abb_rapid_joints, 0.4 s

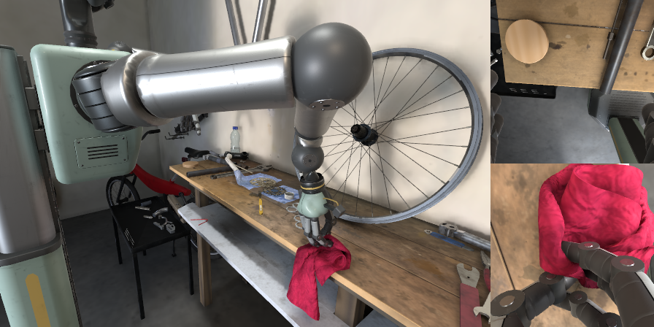R joints 107 62 -124 113 -68 -14 -33, 495 -383 28, 20 -14 -97, -97 13 -21, 0, tips 0 -3 142, 23 -4 143, 0 14 149, -23 -16 138. L joints 140 53 -144 92 -78 27 -152, 520 450 214, 0 0 -100, 0 -100 0, 126, tips 0 76 145, 23 -74 147, 0 -74 147, -23 -74 147. Torso joints 729. Camera -23 -734 404, 57 77 -27, 80 -59 1
T_ROB_R: MoveAbsJ [106.9,62.1,-124.1,113.4,-68.1,-14.1,-32.6], vmax, fine, tool0;
T_ROB_R: g_MoveTo 0.0;
T_ROB_R: Set_thumb [0.0,-3.3,141.8];
T_ROB_R: Set_index [23.0,-4.1,142.6];
T_ROB_R: Set_middle [0.0,13.8,149.2];
T_ROB_R: Set_ring [-23.0,-15.7,138.3];
T_ROB_L: MoveAbsJ [140.4,52.5,-144.1,92.0,-78.5,27.4,-151.8], vmax, fine, tool0;
T_ROB_L: g_MoveTo 126.1;
T_ROB_L: Set_thumb [0.0,75.7,144.9];
T_ROB_L: Set_index [23.0,-74.1,146.5];
T_ROB_L: Set_middle [0.0,-74.1,146.5];
T_ROB_L: Set_ring [-23.0,-74.1,146.5];
Set_torso [728.8];

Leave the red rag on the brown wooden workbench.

T_ROB_R: MoveAbsJ [104.8,56.5,-122.3,112.9,-68.1,-14.4,-27.3], vmax, fine, tool0;
T_ROB_R: Set_thumb [0.0,19.6,125.5];
T_ROB_R: Set_index [23.0,-11.6,138.4];
T_ROB_R: Set_middle [0.0,-14.9,137.3];
T_ROB_R: Set_ring [-23.0,-15.8,138.2];
T_ROB_L: MoveAbsJ [140.5,52.5,-144.2,92.0,-78.6,27.4,-151.8], vmax, fine, tool0;
